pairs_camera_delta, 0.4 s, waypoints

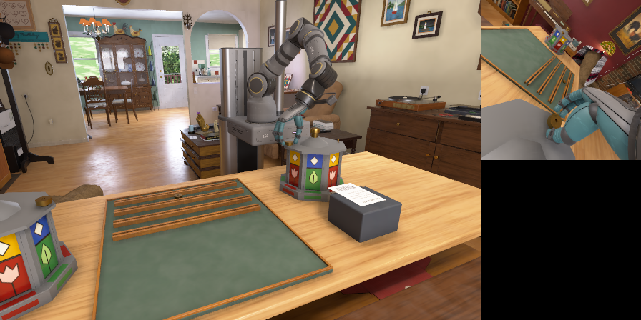R 147 -58 857, 2 95 31, -97 9 -21, 31, tips 11 17 105, 20 60 105, 5 60 105. Base. Camera 381, -2 -95 -32

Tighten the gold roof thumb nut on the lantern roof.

position x=+0 y=+0 z=+0 rotation rx=-0.1 ry=-4.8 rz=-1.5 grip=+1 thumb thumb_x=+2 thumb_y=+0 thumb_z=+0 index index_x=+0 index_y=+1 index_z=+0 middle middle_x=+1 middle_y=+2 middle_z=+0 | base forward=+0 left=+0 turn_left=+0.0
